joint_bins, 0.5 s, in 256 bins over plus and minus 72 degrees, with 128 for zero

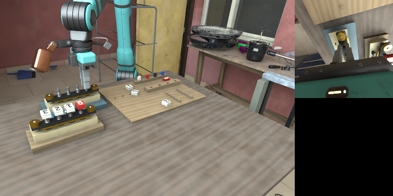R joints 58 9 97 0 74 47, 426 -577 86, 0 0 -100, 97 -26 0, 12. Camera 1017 -971 402, -55 69 -47, 77 64 5

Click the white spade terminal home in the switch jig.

128 127 128 128 128 127 50
